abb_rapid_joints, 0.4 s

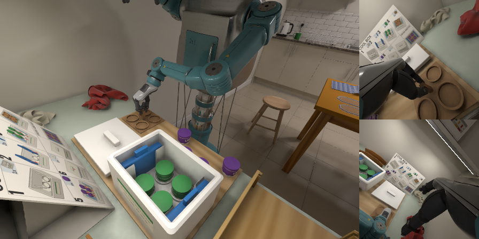R joints 129 22 -81 110 90 -99 88, 405 -38 495, 0 0 -100, 100 0 0, 96, tips 15 -12 123, 21 106 124, 4 106 125. L joints 61 7 -93 94 19 -89 96, 439 -28 63, 0 0 -100, -99 -10 0, 5, tips 15 -29 125, 16 -55 127, 6 -44 74. Torso joints 349. Camera 764 555 501, -57 -58 -59, -75 66 8
T_ROB_R: MoveAbsJ [128.8,21.9,-80.5,109.8,89.6,-98.8,87.7], vmax, fine, tool0;
T_ROB_R: g_MoveTo 96.0;
T_ROB_R: Set_thumb [15.0,-12.0,123.1];
T_ROB_R: Set_index [21.2,105.6,124.2];
T_ROB_R: Set_middle [4.0,106.3,125.3];
T_ROB_L: MoveAbsJ [61.4,7.4,-93.2,93.8,18.8,-89.3,96.4], vmax, fine, tool0;
T_ROB_L: g_MoveTo 5.0;
T_ROB_L: Set_thumb [15.1,-29.5,125.0];
T_ROB_L: Set_index [16.3,-55.3,126.6];
T_ROB_L: Set_middle [6.5,-43.6,73.8];
Set_torso [348.8];

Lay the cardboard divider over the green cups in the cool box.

T_ROB_R: MoveAbsJ [129.0,21.8,-80.4,109.7,89.7,-98.9,87.6], vmax, fine, tool0;
T_ROB_L: MoveAbsJ [64.8,8.7,-91.8,99.0,21.7,-93.3,96.4], vmax, fine, tool0;
T_ROB_L: g_MoveTo 0.0;
T_ROB_L: Set_thumb [16.1,-42.4,121.0];
T_ROB_L: Set_index [18.4,-42.9,121.5];
T_ROB_L: Set_middle [6.5,-43.7,69.3];
Set_torso [347.7];
